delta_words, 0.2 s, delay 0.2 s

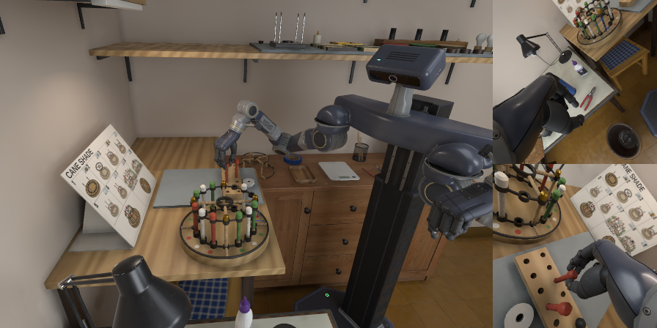R -64 516 1040, 0 100 0, -77 0 -63, 12, tips 15 31 124, 24 58 126, 6 59 125, -10 40 65, -21 39 59. L 447 408 504, 0 100 1, 100 0 -6, 7, tips 15 -31 125, 15 -62 125, 6 -44 74, -10 -41 66, -21 -39 59. Base. Camera 639, 1 44 90, 100 -3 0

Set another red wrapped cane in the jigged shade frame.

R right 1 up 38 near 2 close 12t501510497i499495498m500497499r500500496l501500496 L right 0 close 1t500500500i499500500m500500500r500500500l500500500
